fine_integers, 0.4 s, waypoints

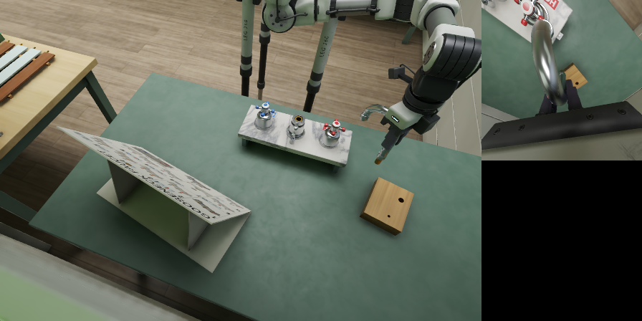R 609 378 214, 2 3 -100, -76 65 0, 18. Base. Camera 1085 178 719, -51 -19 -84, -35 94 0
60857,37751,21361,-13087,28231,223,1774,0,0,0

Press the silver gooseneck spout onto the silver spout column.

56389,23273,26600,-5796,30735,93,128,18,3,0
